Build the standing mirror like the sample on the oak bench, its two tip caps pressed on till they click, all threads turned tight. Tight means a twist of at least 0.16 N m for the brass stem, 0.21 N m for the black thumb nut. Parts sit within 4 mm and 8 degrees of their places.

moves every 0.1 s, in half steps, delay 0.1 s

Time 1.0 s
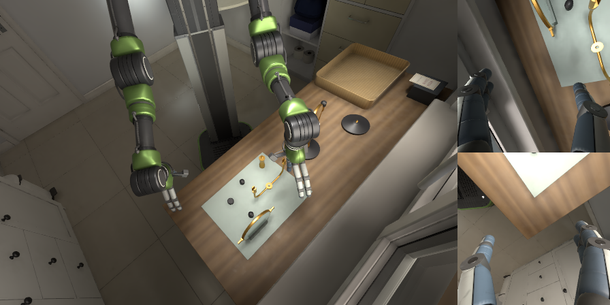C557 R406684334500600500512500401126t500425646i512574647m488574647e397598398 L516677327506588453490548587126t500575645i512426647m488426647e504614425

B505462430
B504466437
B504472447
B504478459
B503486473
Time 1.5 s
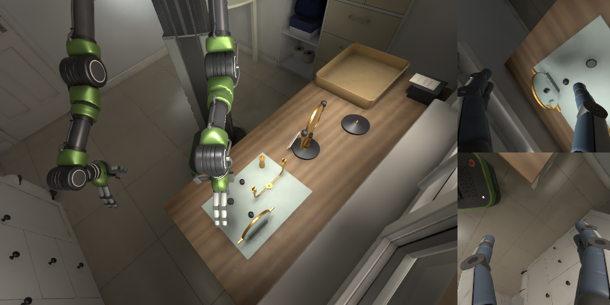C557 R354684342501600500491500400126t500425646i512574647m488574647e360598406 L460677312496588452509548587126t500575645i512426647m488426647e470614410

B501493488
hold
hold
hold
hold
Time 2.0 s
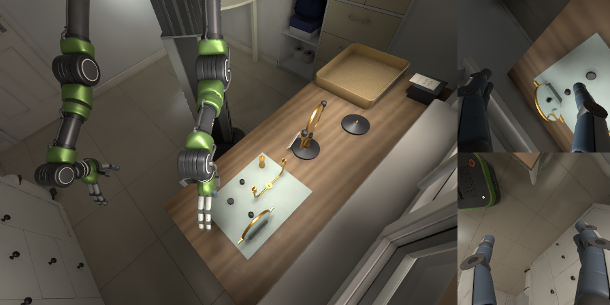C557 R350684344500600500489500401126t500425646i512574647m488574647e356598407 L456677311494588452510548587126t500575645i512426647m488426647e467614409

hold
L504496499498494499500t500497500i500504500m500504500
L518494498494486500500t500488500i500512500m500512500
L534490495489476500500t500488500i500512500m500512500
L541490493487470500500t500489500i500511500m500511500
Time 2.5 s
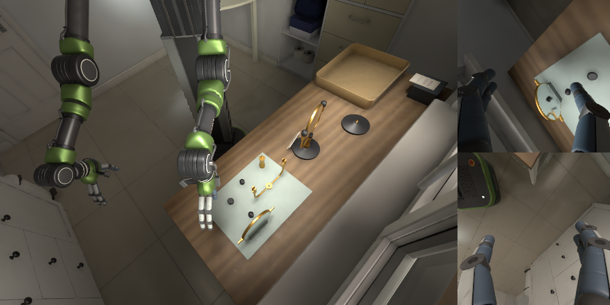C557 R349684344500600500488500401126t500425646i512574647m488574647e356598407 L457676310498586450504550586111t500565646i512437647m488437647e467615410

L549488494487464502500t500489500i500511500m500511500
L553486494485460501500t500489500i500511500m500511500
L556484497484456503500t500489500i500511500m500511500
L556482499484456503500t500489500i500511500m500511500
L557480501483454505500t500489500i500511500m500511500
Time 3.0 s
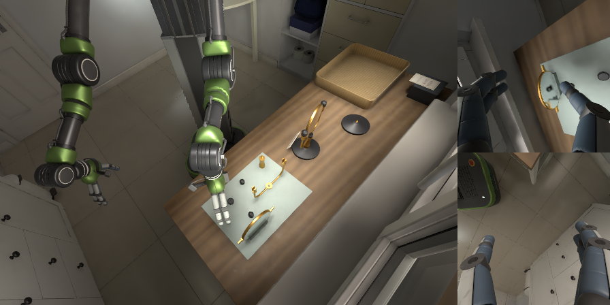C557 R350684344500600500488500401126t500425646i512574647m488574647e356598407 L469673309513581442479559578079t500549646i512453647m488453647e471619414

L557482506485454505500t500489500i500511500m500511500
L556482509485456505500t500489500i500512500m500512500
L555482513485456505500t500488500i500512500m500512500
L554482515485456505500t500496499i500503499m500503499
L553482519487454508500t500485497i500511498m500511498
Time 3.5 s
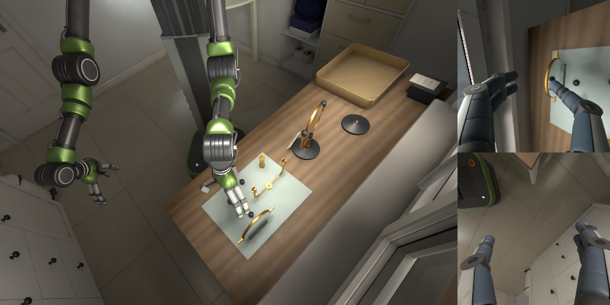C557 R350684344500600500488500401126t500425646i512574647m488574647e356598407 L482670310530575441453565559047t500533646i512468647m488468647e474623419

L552482521487454508500t500497499i500502499m500502499
L551482525488454510500t500488497i500510498m500510498
L549482528488456510500t500503501i500500501m500500501
L548482532490456511500i500499501m500499501
L547484536490456511500
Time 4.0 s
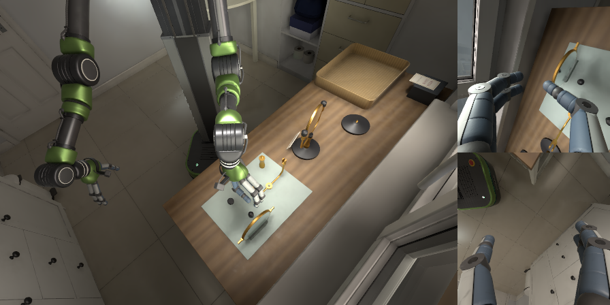C557 R350684344500600500488500401126t500425646i512574647m488574647e356597407 L493666315543573447432565534036t500527645i512474646m488474646e477626425

L542484536490456511500
L542486538489456513500
L538486541491456514500
L538486543490456516500
R502498507 L534486546490456516500
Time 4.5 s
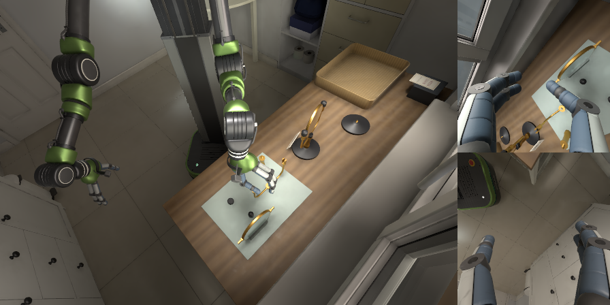C557 R350684344500600500488500401126t500425646i512574647m488574647e356597407 L502663323552574458419559504039t500529645i512473646m488473646e479629431

L532486548492456516500
L529488551492456516500
L526488552494456517500
L522490552493456519500
L519488554493458519500
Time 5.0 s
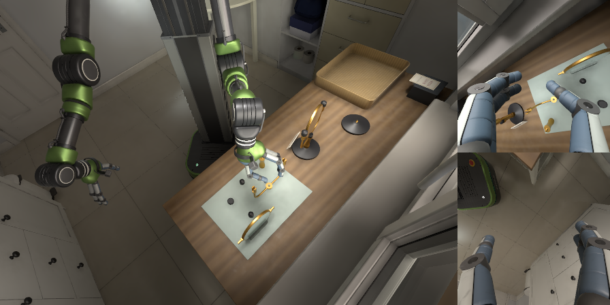C557 R350684344500600500488500401126t500425646i512574647m488574647e356598407 L509661335553580472416546470039t500529645i512473646m488473646e480632438

L517488555493458519500
L514488556495458520500
L511488557494458521500
L507488558494458521500
L504488559496458522500
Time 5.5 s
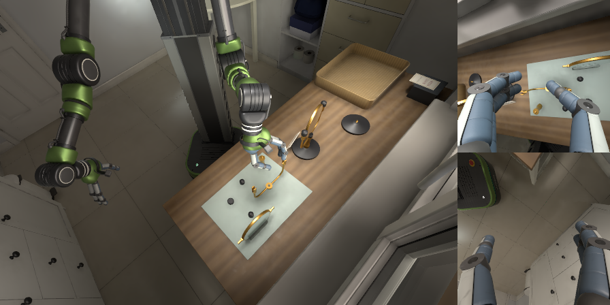C557 R350684344500600500488500401126t500425646i512574647m488574647e356598407 L512659347547587485424531443039t500529645i512473646m488473646e480635445

L503486558496458522500
L498486559496458524500
L494486559496460524500
L492486559498460525500
L490484558498460525500
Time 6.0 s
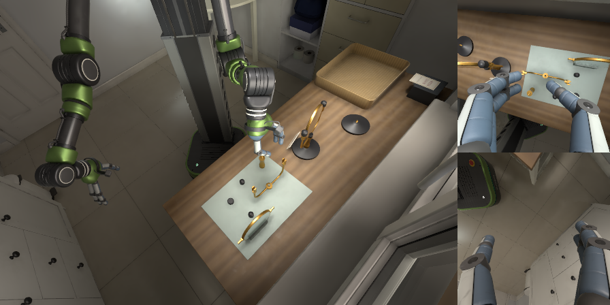C557 R350684344500600500488500401126t500425646i512574647m488574647e356598407 L511656359535593494439518423039t500529645i512473646m488473646e480637452

L488484557497460527500
L484482558497460527500
L482482557499460527500
L480480556499462527500
L477478553499464527500
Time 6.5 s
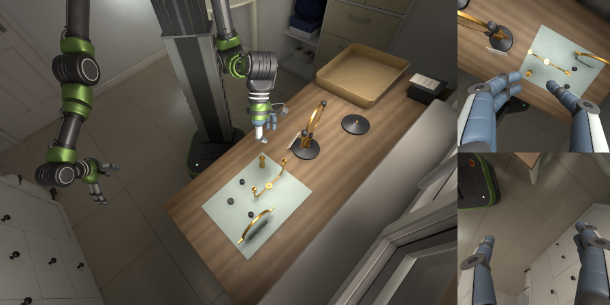C557 R350684344500600500488500401126t500425646i512574647m488574647e356598407 L507653371517599500462506408039t500529645i512473646m488473646e479638459

L479478546498468525500
L480482538499472521500
L485486531498478516500
L487488525500482513500
L492492516
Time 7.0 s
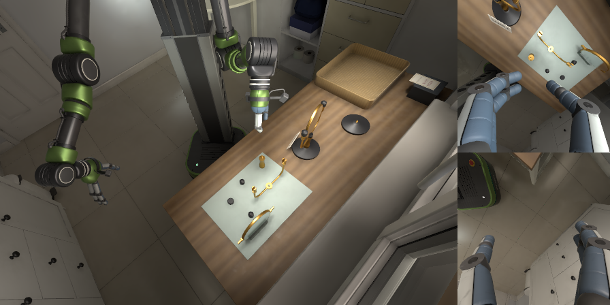C557 R350684344500600500488500401126t500425646i512574647m488574647e356597407 L503650379501600500481500402039t500529645i512473646m488473646e477639464

hold
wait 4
L499498504
L501498504
hold
L501498504
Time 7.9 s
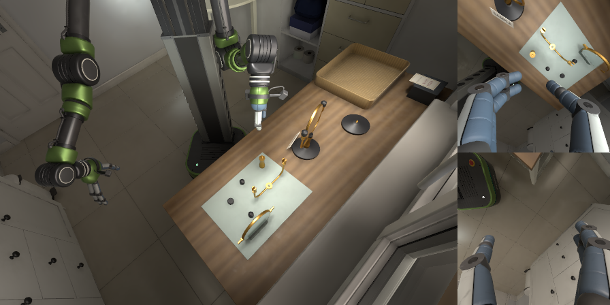C557 R350684344500600500488500401126t500425646i512574647m488574647e356598407 L502649380500600500483500402039t500529645i512473646m488473646e477639465

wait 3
R501500504e499490491 L499502502
R501508504e499498491 L499508502e501510496
R501520504e498512493 L499520502e501522496
R500532506e499530496 L499534502e501536496
R499542504e499532491 L499546502e501544498
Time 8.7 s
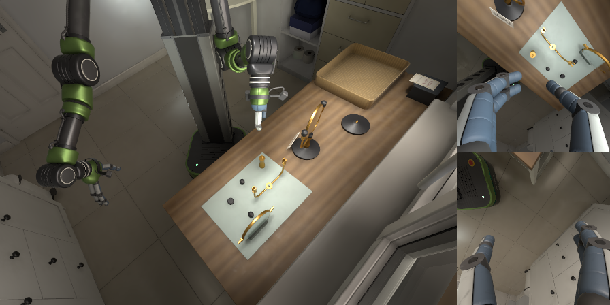C557 R350687344500600500488500401126t500425646i512574647m488574647e356600407 L502651380500600500483500402039t500529645i512473646m488473646e477642465

R499554504e498520482 L499556502e499550502
R499558504e496512475 L499560502e499552504
R501554504e498522482 L499556502e500552500
R501550504e499536491 L499550502e501550498
R501548504e499544496 L499548504e501550498
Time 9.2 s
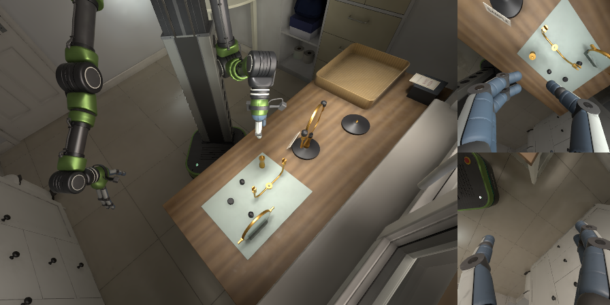C557 R350699344500600500488500401126t500425646i512574647m488574647e356606404 L502663380500600500483500402039t500529645i512473646m488473646e477652466

R500548506e499546496 L499550504e501552498
R500546506e500550500 L499548504e501552496
R500548506e499548497 L501550503e501550496
R501546504e500550500 L501548503e501550496
R501546504e500552500 L501548503e501550496
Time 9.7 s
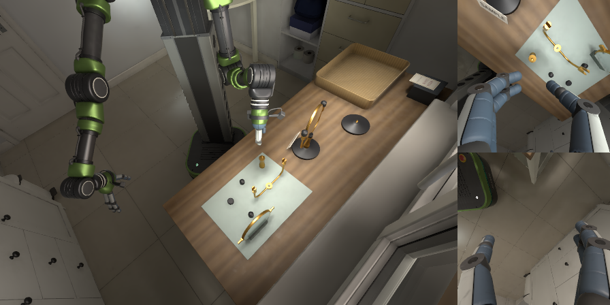C557 R350710344500600500488500401126t500425646i512574647m488574647e356616404 L502674380500600500483500402039t500529645i512473646m488473646e477663466

R501546504e500550500 L499548502e501550496
R500546506e500552500 L499546502e501550496
R500546506e499544497 L499548502e501550496
R498544506e500550500 L499546502e501550496
R499544504e500550500 L499548502e501550496
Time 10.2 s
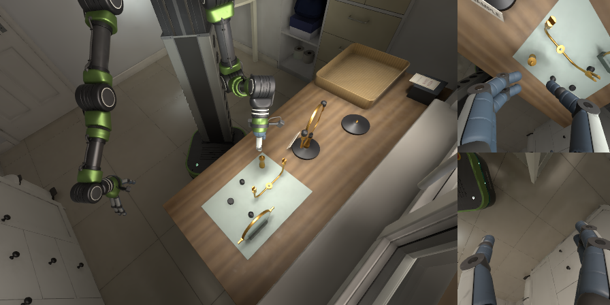C557 R350721344500600500488500401126t500425646i512574647m488574647e356628404 L502685380500600500483500402039t500529645i512473646m488473646e477674466

R501546504e498550499 L499550502e501552496
R500548506e499546497 L499550502e501552498
R500548506e499546497 L499548502e501550498
R501546504e500548500 L499546502e501550496
R501546504e499552502 L499546502e501550496
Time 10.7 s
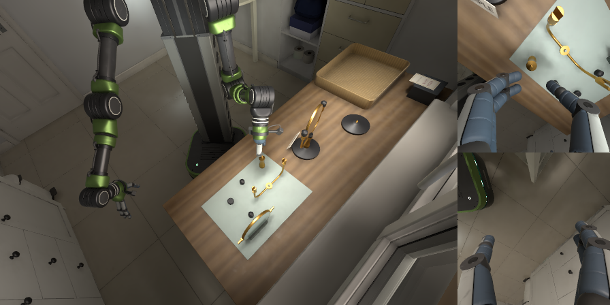C557 R350731344500600500488500401126t500425646i512574647m488574647e356639404 L502696380500600500483500402039t500529645i512473646m488473646e477685466

R501542504e501564509 L499544502e502550494
R500532506e500576517 L499536502e503548491
R501520504e502556513 L499522502e503534492
Re500526506 Le502518494
hold
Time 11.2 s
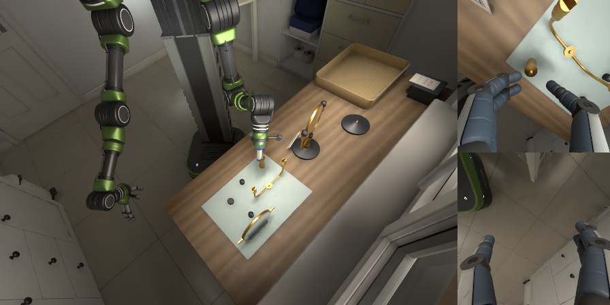C557 R350739344500600500488500401126t500425646i512574647m488574647e356652407 L502704380500600500483500401039t500529645i512473646m488473646e477694465

hold
L506512506
L509526510499498502500
L509548510
L506566508
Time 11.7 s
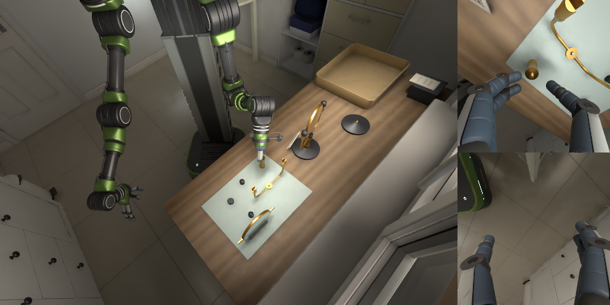C557 R350739344500600500488500401126t500425646i512574647m488574647e356652407 L504708381499600500484500401039t500529645i512473646m488473646e476694467

L502578505
L501584504
L501582503
L499576502
L499560502
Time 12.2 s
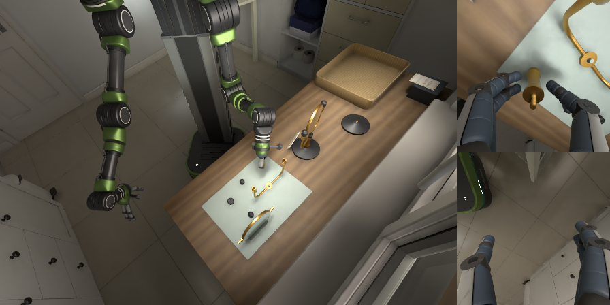C557 R350739344500600500488500401126t500425646i512574647m488574647e356652407 L504725381499600500484500401039t500529645i512473646m488473646e473694474

L499544502
L499524502
hold
hold
Lt500496500i500504500m500504500
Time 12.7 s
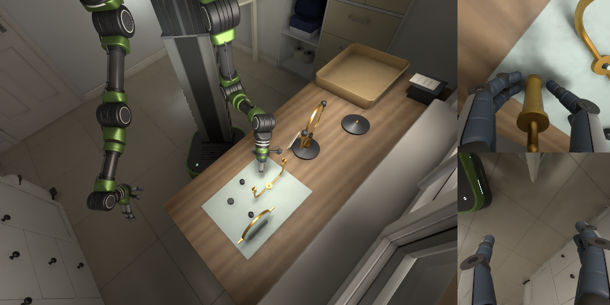C557 R350739344500600500488500401126t500425646i512574647m488574647e356652407 L504731381499600500484500401039t500529645i512473646m488473646e472694475

hold
Lt500496500i500504500m500504500
Lt500496500i500504500m500504500
Lt500496500i500504500m500504500
Lt500496500i500504500m500504500
Lt500496500i500504500m500504500
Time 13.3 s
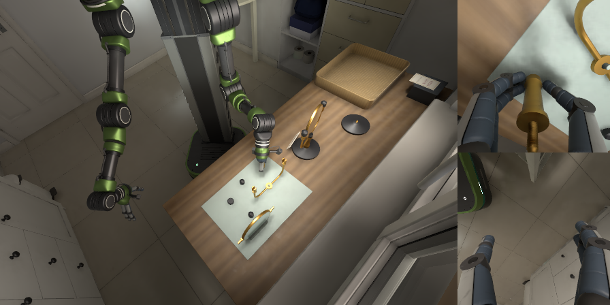C557 R350739344500600500488500401126t500425646i512574647m488574647e356652407 L504731381499600500484500401024t500522645i512480646m488480646e472694475

Lt500496500i500504500m500504500
Lt500496500i500504500m500504500
Lt500501500i500499500m500501500
Lt500496499i500502499m500502499
Lt500492497i500506498m500505498
Lt500489496i500508497m500508497
hold
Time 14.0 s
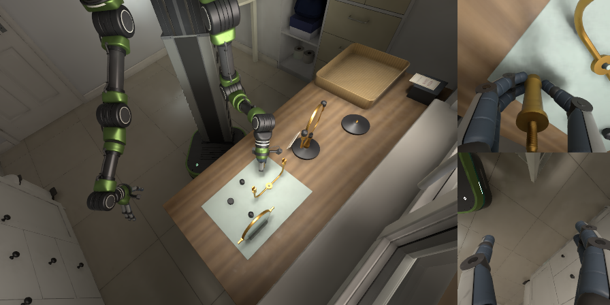C557 R350739344500600500488500401126t500425646i512574647m488574647e356652407 L504731381499600500484500401020t500519645i512482646m488482646e472694475

Li500508498
hold
hold
L499480502
L499458502
L499426502
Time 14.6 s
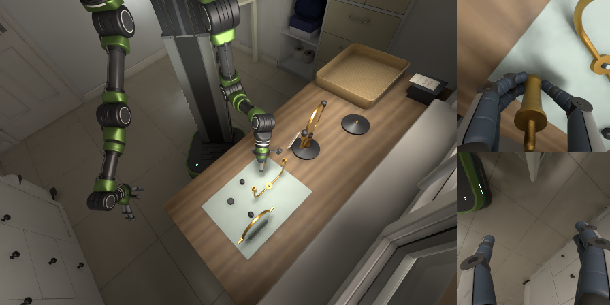C557 R350739344500600500488500401126t500425646i512574647m488574647e356652407 L504728381499600500484500401019t500519645i512482646m488483646e473694475

L501402503
L502380505500496500500
L508368507500490500500
R499498504 L519364511500484500500
L533364516498480499500
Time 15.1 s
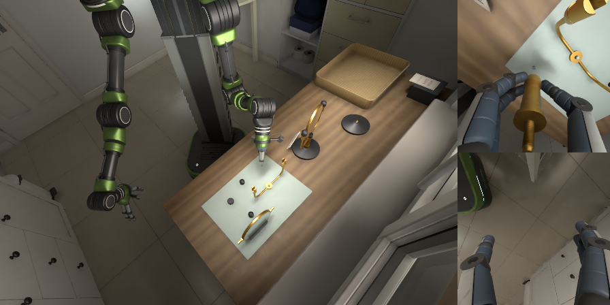C557 R350739344500600500488500401126t500425646i512574647m488574647e356652407 L505704382500600499488499401019t500519645i512482646m488483646e477694466

L548370521496478499500
L558376527493476495500
L570384531489474494500
L578390536486474491500
L588400540483474489500
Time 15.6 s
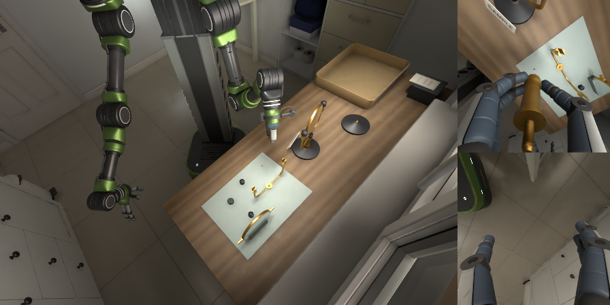C557 R350739344500600500488500401126t500425646i512574647m488574647e356652407 L518677387503600493506493400019t500519645i512482646m488483646e487691453

L595408544483472488500
L602418547483472488500
L608426549487472489500
L613438551491472490500
L616450554496470492500
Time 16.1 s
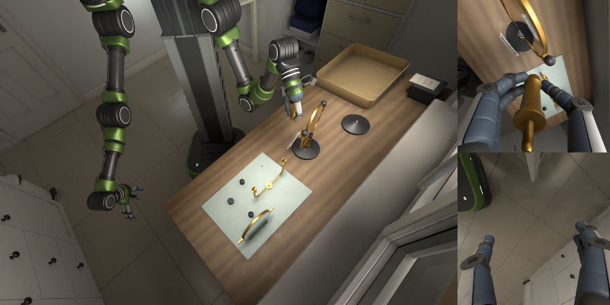C557 R350739344500600500488500401126t500425646i512574647m488574647e356652407 L541660396513598483525480405019t500518645i512482646m488483646e501687448

L620462556499470496500
L622472556504470501500
L624484557506470506500
L626494558509468510500
L626508558510468512500
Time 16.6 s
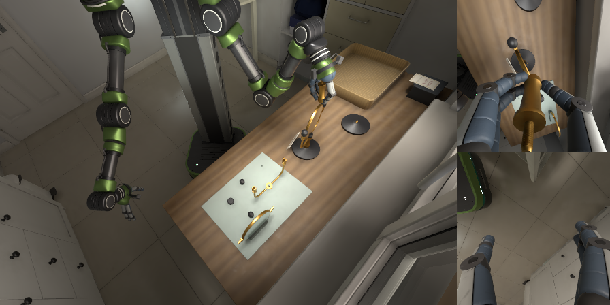C557 R350739344500600500488500401126t500425646i512574647m488574647e356652407 L568655408514598489546484413019t500518645i512482646m488483646e518680449

L624520557510470514500
L620532556509470516500
L618544555509470516500
L613556553508470513500
L609566552505472510500
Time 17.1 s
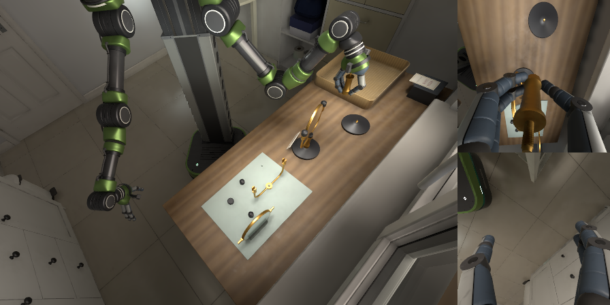C557 R350739344500600500488500401126t500425646i512574647m488574647e356652407 L594663420503600498566497425019t500518645i512482647m488483646e529674453

L601578549502472505500
L594586546501472503500i500509497
L586598539502472501500
L578606536501472498500
L570616529501474498500
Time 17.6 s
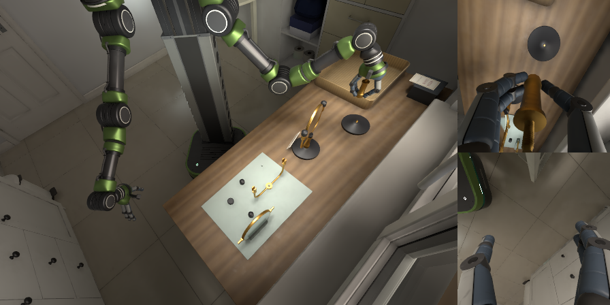C557 R350739344500600500488500401126t500425646i512574647m488574647e356652407 L617684430499600500582501442019t500519645i512482646m488483646e531673458

L559622525501476498500
L547628517501476498500
L535630510501478498500
L523622502501480498500
L513608498499484497500
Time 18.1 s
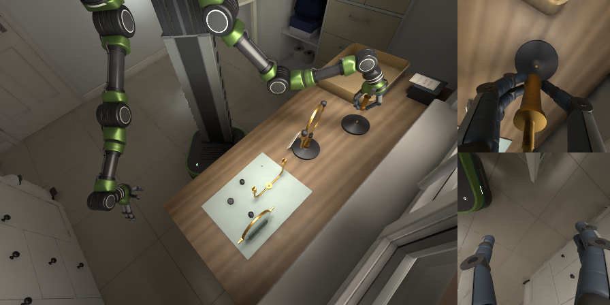C557 R350739344500600500488500401126t500425646i512574647m488574647e356652406 L626709433499600501590501456019t500519645i512482646m488483646e529675460

L504584495499490497500
L499560497
L496532499501498498500
L498512499
hold
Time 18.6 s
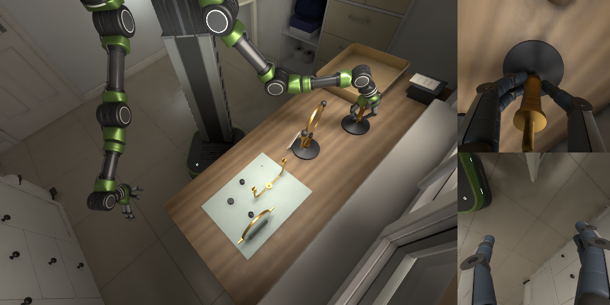C557 R350739344500600500488500401126t500425646i512574647m488574647e356652406 L626722433500600501592500460019t500519645i512482646m488483646e527677460

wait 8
L497496503
hold
hold
L497496501
hold
hold
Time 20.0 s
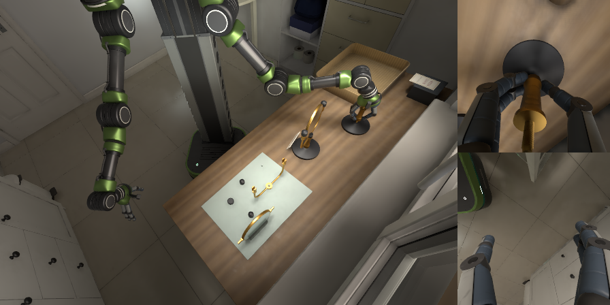C557 R350739344500600500488500401126t500425646i512574647m488574647e356652406 L626721432500600500592500460019t500519645i512482646m488483646e527677460

L497498501
L498502499
L498504499
L498508499498498499500
L499508502
L497510501
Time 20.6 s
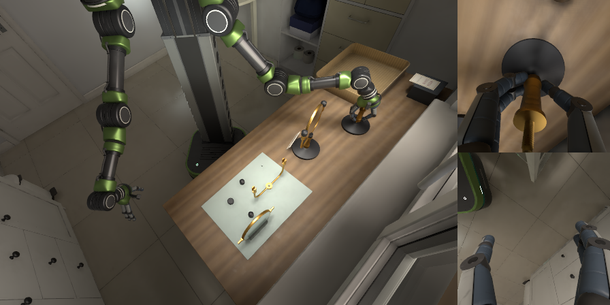C557 R350739344500600500488500401126t500425646i512574647m488574647e356652406 L626723432500600500592500461019t500519645i512482646m488483646e527677460

L499510504
L497508501t500492498i500510496
L499506502
L497508501
L499510502
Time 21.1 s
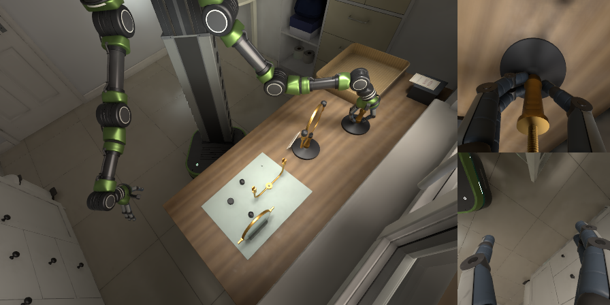C557 R350739344500600500488500401126t500425646i512574647m488574647e356651406 L626724432500600500592499461019t500519645i512483646m488483646e527677460

L497514503
L499498502t500491497i500508497
hold
hold
hold
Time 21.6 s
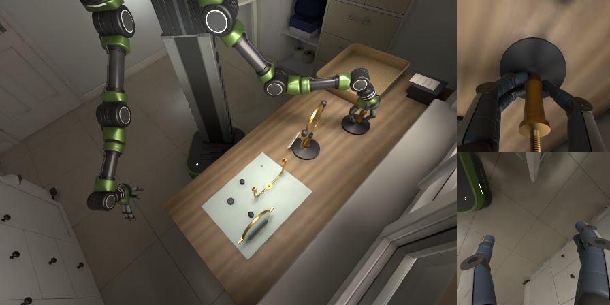C557 R350739344500600500489500401126t500425646i512574647m488574647e356652406 L627724432500600500592500461019t500519645i512483645m488483646e527677460

hold
hold
L497498503
L499500504
L499502504
hold
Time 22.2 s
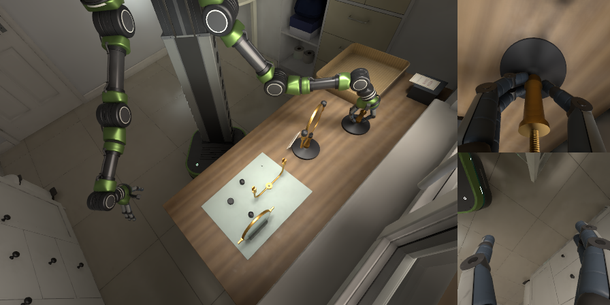C557 R350739344500600500488500401126t500425646i512574647m488574647e356652406 L626724432500600500592500461019t500519645i512484645m488483646e527677460

hold
L497502501
Lt500490497i500507498
L497500501
L497500501
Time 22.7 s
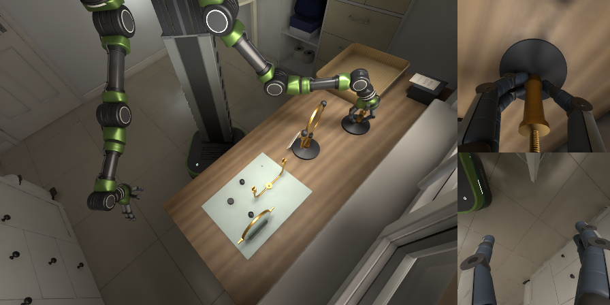C557 R350739344500600500489500401126t500425646i512574647m488574647e356652406 L626725432500600500592500461019t500519645i512483645m488483646e526677460

L497502501
hold
L497502501
L498500499
L498502499
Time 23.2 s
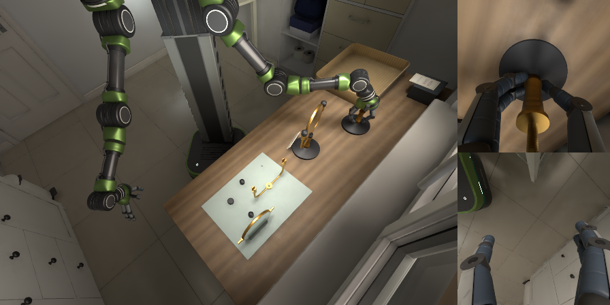C557 R350739344500600500489500401126t500425646i512574647m488574647e356651406 L627726432500600500592500461019t500519645i512483646m488484646e526677460

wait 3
L498504499
L497504501
L497506501
L497504501
hold
hold
L497502501
L496500501
hold
L497498503
L499498502
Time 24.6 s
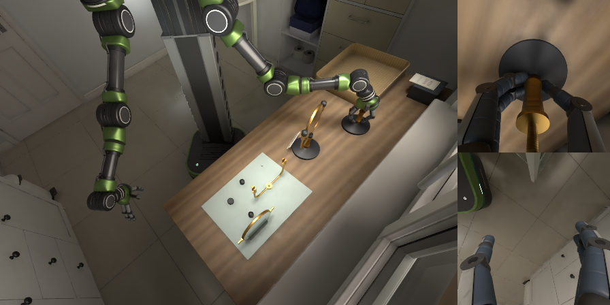C557 R350739344500600500488500401126t500425646i512574647m488574647e356651406 L627726432500600500592500461018t500519645i512483646m488484646e526677460

L497500501
hold
L498502499
hold
L499504502
hold
L500500500m500506499
L501500498
L501498498
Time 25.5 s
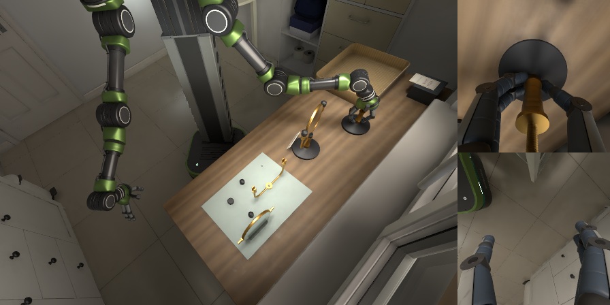C557 R350739344500600500488500401126t500425646i512574647m488574647e356651406 L627726432500600500592500461018t500518645i512482646m488483646e527677460

L496496499
L498498499
L499500502
hold
L499502502
hold
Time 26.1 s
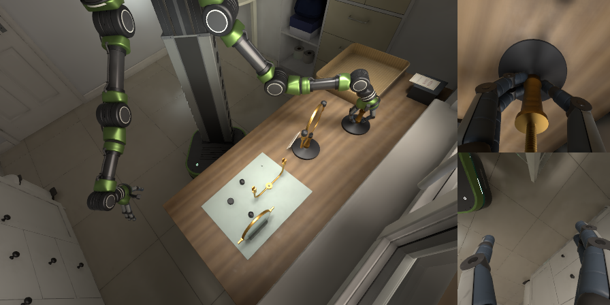C557 R350739344500600500488500401126t500425646i512574647m488574647e356651406 L627726432500600500592500461018t500518645i512482646m488483646e527677460

L498502499
L496500501
L494500500
L494498500
L496496501
L497498503
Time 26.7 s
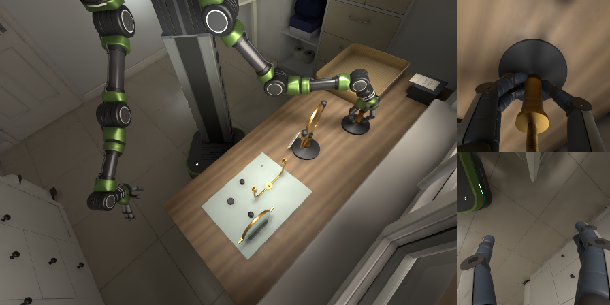C557 R350739344500600500489500401126t500425646i512574647m488574647e356651406 L627726432500600500592500461019t500519645i512482646m488483646e526677460

L499500504
hold
L497502501
L497504501
L497504503
L495502502
L494500504
L494498504
